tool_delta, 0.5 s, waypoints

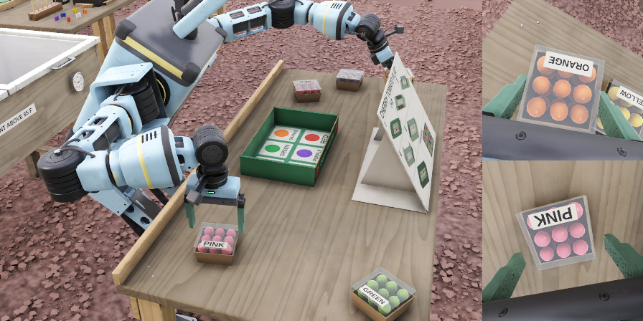R -85 759 939, 0 100 0, -98 0 19, 105. L 522 740 1719, 56 83 -3, -5 0 -100, 88. Base. Camera 1636, -2 53 85, 100 4 0

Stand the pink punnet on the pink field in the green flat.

R500500500 L383608383534500451497 B500500500
